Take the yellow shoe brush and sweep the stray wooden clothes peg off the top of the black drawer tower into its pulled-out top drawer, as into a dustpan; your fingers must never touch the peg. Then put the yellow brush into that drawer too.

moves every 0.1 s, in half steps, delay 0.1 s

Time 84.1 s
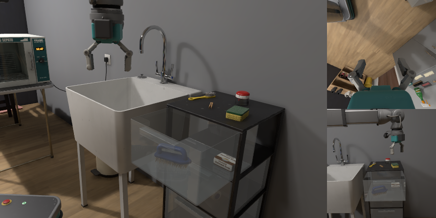C519 R472526384500600500600500497070e451477397

hold
R502500507
R507500517503504500500
R518500537506508500500
R529500558506512500500
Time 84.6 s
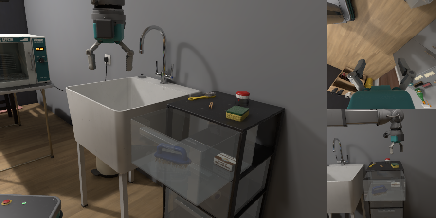C519 R474526388500600503600500494070e453477400

R539500580508514499500
R547498598511518499500
R552498607513522498500
R554496611514522496500
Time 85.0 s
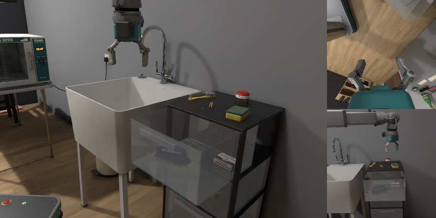C519 R483526408502600510598500481070e461477414

R552496613514522496500
R552496613512522495500
R554496611512522495500
R552496610512522495500
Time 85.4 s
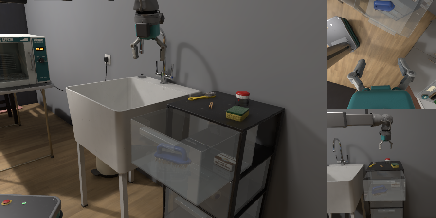C519 R495525433507598518594500465070e468477432

R552494610514522493500
R552494613514522493500
R552494613512522492500
R552494613512522492500
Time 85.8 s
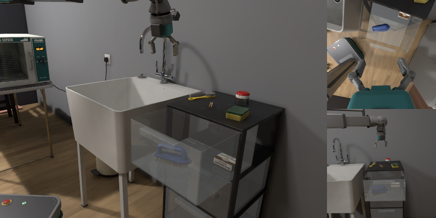C519 R508524460516595526585500448070e475477451

R552492613512522492500
R554490611511522491500
R552490610511522491500
R551490612511520491500
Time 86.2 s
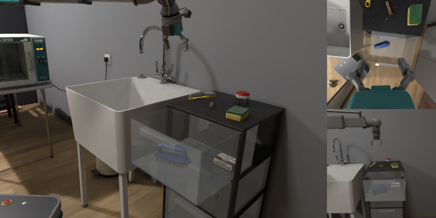C519 R518522482525592530577500436070e481477471

R551490612511520491500
R554490611509522490500
R554488611509522490500
R552488613509522490500
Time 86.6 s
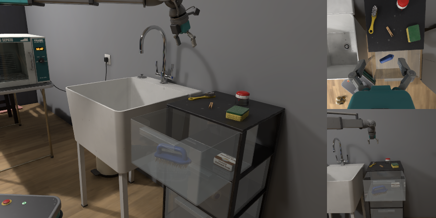C519 R529520507536588531565500424070e487477492

R551488612508522488500
R549488610508522488500
R546488599506518490500
R539490583505516491500
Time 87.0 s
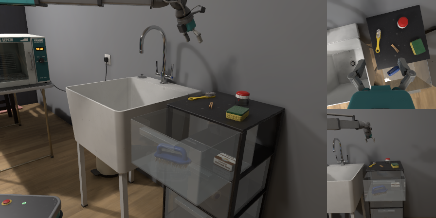C519 R540518531547583529552500415070e492477514

R528492559504512493500
R516494536504506496500
R507496517501502499500
R503498505
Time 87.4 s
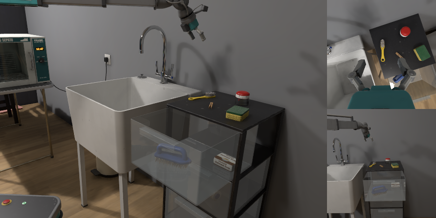C519 R544517540552581527547500412070e494477523

R499498501500500500500
hold
hold
R501502499
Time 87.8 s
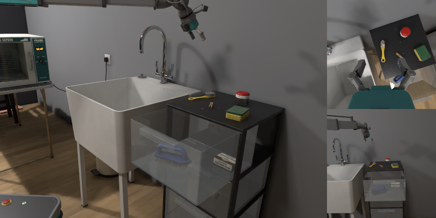C519 R544517540552581528547500412070e494477523

R501508499e503508500
R500518500e500518500
R500528500e500530500
R500538500e500536500
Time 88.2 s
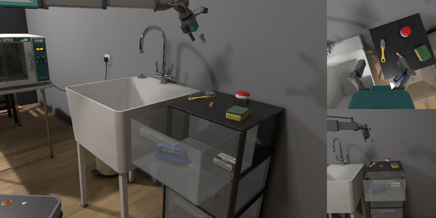C519 R544520540552581527547500412070e494481523

R500546500e501542501
R500552500e503544503
R500556500e506544502
R500554500e503544503
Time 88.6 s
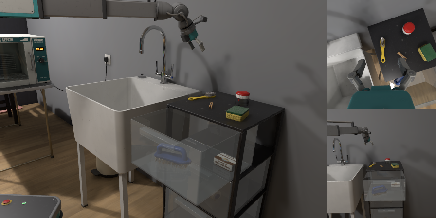C519 R544532540551582527547500412070e495491523

R500552500e501544501
R499552501e501544501
R500552500e501544501
R500552500e500544500
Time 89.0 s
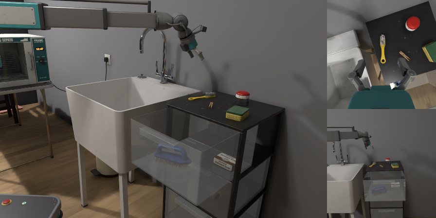C519 R544542540551582527547500412070e495501523

R500552500e500544500
R500552500e500544500
R500552500e500544500
R500554500e501544501
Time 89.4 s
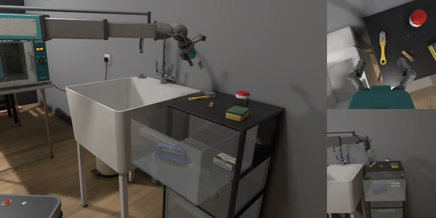C519 R544552540550582527547500412070e495511523

R500554500e501544501
R500552500e500544500
R500552500e500544500
R500552500e500544500
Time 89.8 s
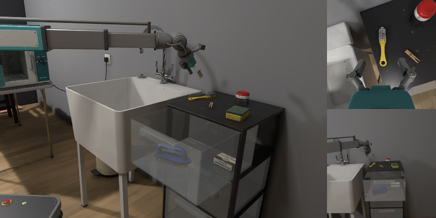C519 R544561540550582527547500412070e495521523

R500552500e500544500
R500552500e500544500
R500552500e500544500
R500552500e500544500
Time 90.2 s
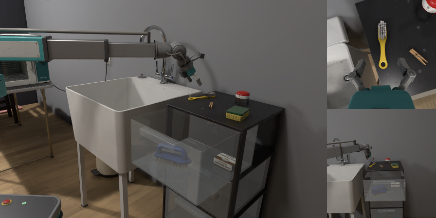C519 R544572540551582527547500412070e495531523

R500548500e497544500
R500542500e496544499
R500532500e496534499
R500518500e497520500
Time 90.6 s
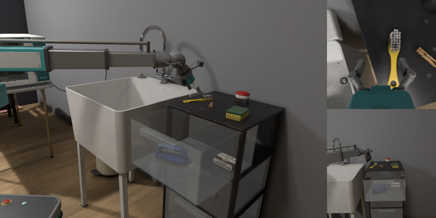C519 R544580540552581527547500412070e495540523

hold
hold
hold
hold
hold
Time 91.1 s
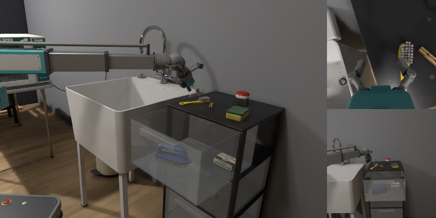C519 R544580540552581527547500412070e495541523

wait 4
R497494497502500494500
R495488493506502490500
R484484475506504487500
R475484456506506487500
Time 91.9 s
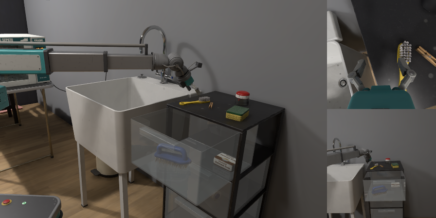C519 R543578538557577529546500411070e490541520

R465488437505508491500
R460496430501510499496
R463506433498510506500
R471514448495508512486
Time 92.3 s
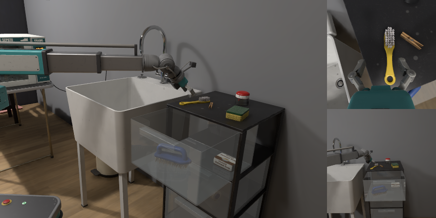C519 R534578522560576526539500408065e481541508

R485524468491504519500
R496528486489502525489
R501524499490502523500
R501514501494500516500
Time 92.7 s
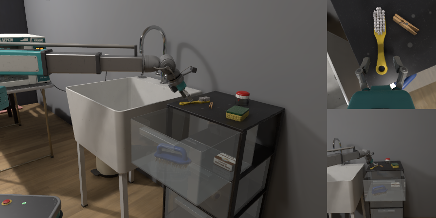C519 R533582519549585520537500407052e485541507

R500506500
hold
R500500500499500501500
R500500500499500501480
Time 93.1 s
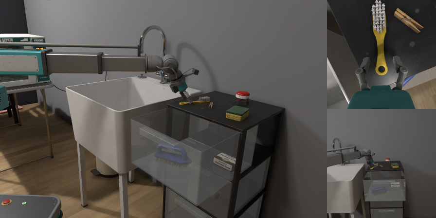C519 R533583519546587519538500407052e486541508

hold
hold
hold
hold
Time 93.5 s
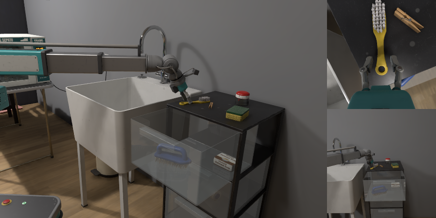C519 R533583519546587518538500407032e486541508

hold
hold
hold
R500504500498500506500
R499508501496500510468
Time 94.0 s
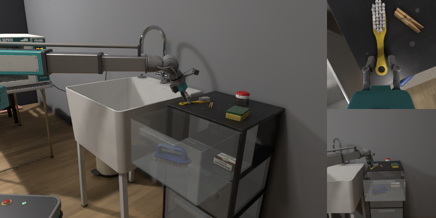C519 R533584519543588518538500407032e487541508

R500506500498500509500
hold
hold
hold
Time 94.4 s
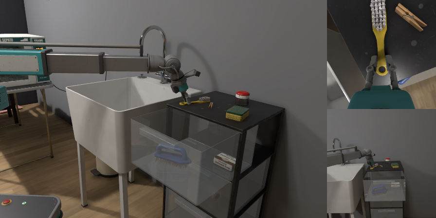C519 R533585519541590517538500407017e488541509

hold
hold
R499494501502502494500
R499488501503504487500
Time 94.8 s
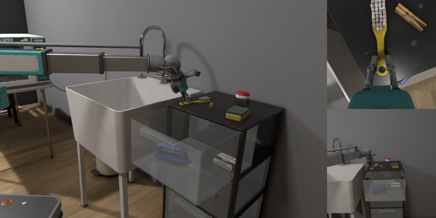C519 R533584519543589517537500407016e488541509

R506480505507512480500
R515476510508524475500
R525478520507538480500
R536482526508552485500
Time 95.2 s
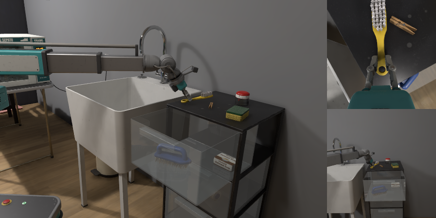C519 R536580521558580513520501402016e483541512

R543490530508560491500
R544494531511562496500
R544498531514564499500
R544500531515564498500
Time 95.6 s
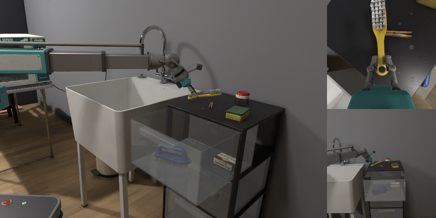C519 R545579528562578490474508404016e491541528

R546500530512564495500
R546498530511564494500
R546498530511564494500
R546498530511564494500
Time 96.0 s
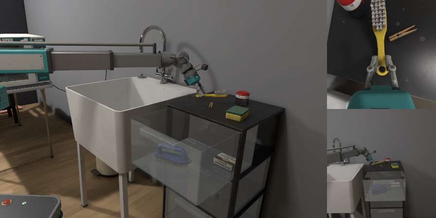C519 R555579535555577468433518428016e505541544

R543498527508558494500
R537498525505550494500
R525498517504536496500
R516498509503522497500
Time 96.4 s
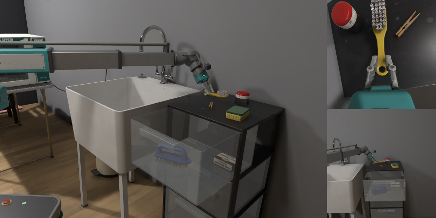C519 R564579540543577453412524460016e519541556

hold
R501498501500502500500
hold
hold
R499504501504498501500
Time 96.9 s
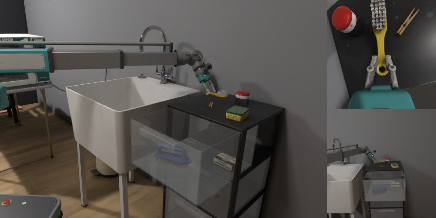C519 R564578540542577452411524462016e520541557

R497508500507498504500
R497512497513496506500
R496518499519496509500
R493518496519496509500
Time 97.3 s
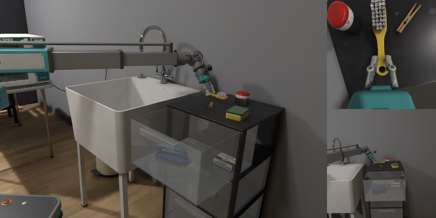C519 R564581540540582459411524462016e521541553

R490514494516496506500
R483508493510496504500
R474504490504498501500
R467500486
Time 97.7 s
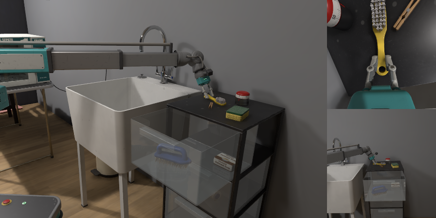C519 R560583538537587468411524462016e518541548

R462500483500500500500
R455498482500496500500
R451498480500490500500
R451498480500482500500
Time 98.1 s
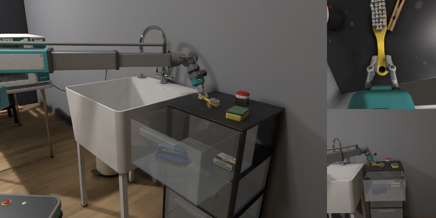C519 R550583535539587470412525458016e507541543

R453500480500474500500
R455500479499470501500
R457500476500468500500
R459500474500466500500
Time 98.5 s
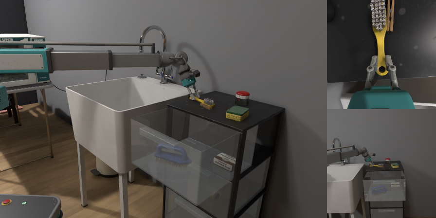C519 R542583530543587477421524443016e495541535

R459500471500466500500
R461500468500468500500
R464500465500468500500
R465500458500472500500
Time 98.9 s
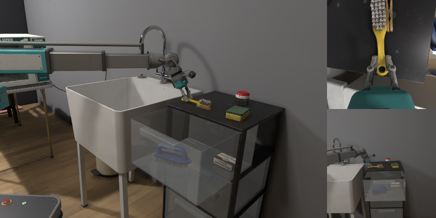C519 R533583524548587489438524425016e484541523

R464500453500480500500
R463500446500490500500
R461500441500496500500
R462500437
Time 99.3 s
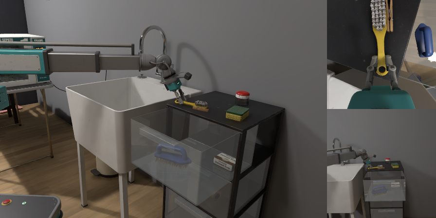C519 R524583511549587496449525418016e475541511

R465500434497502500500
R474500429492510501500
R484500424489516501500
R496498419486520501500
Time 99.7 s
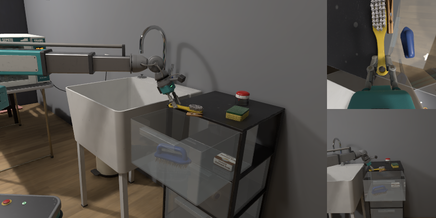C519 R518583498548587490445522419016e470541500

R502496413485522502500
R505500416486522507500
R506504417492522512500
R505512425503520518500
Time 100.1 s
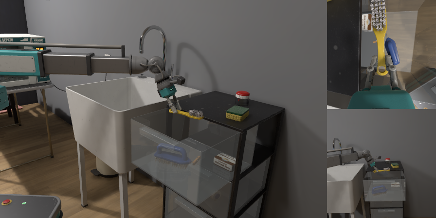C519 R519583479543587475432512427016e474541490

R504518429510516522500
R504520435514514526500
R507518434519516527500
R509514436519516524500
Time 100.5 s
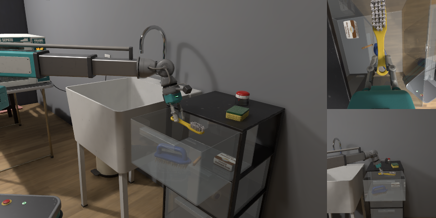C519 R520587464524595478422505437016e486541475

R508510440518514522500
R505508459514510515500
R503504473508506509500
hold
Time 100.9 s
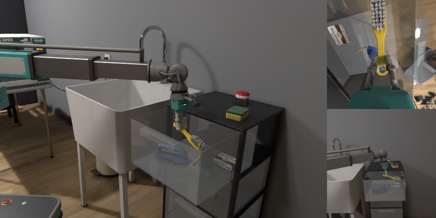C519 R521589453508599488417501445016e493541462

hold
R500498500
hold
hold
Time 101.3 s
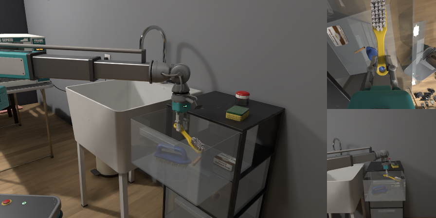C519 R522589452507599489416500445016e494541462

R500506500e500508497
R500518500e500518497
R500532500e500532500
R500542500e501540499
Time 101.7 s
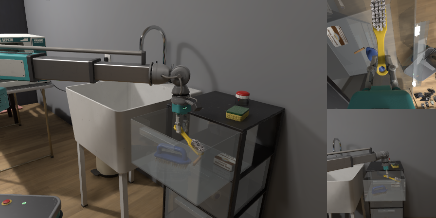C519 R521593452507599489416500445016e494544461

R500552500e501544499
R500558500e503544497
R500558500e501544499
R500556500e501544499
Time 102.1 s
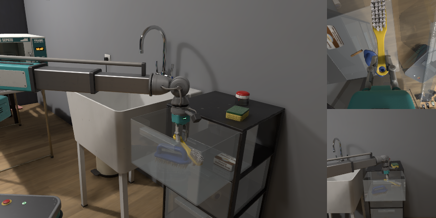C519 R522603452507599489416500445016e494555461

R500558500e500544500
R500556500e500544500
R501556501e500544500
R500556503e500544500
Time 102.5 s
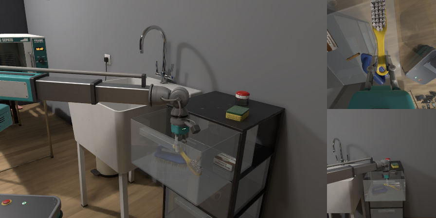C519 R522614452507599489416500445016e494565461

R499556501e499544499
R500554500e499544499
R500556500e500544497
R500552500e499544499
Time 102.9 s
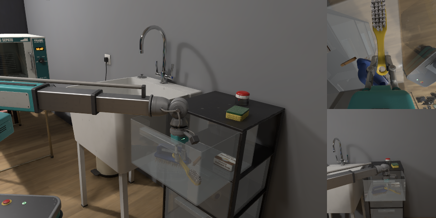C519 R522623452507599489416500445016e494575461

R500542500e497542500
R500526500e500528500
hold
hold
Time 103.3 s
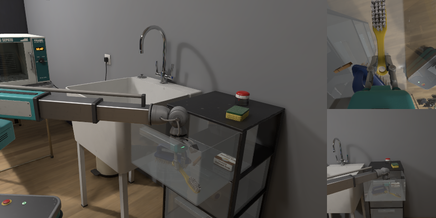C519 R522629452507599489416500445016e494581462

hold
R500500500
hold
R500500500500500500540
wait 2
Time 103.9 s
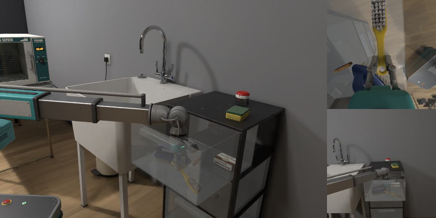C519 R522629452507599489416500445018e494580461

hold
hold
hold
hold
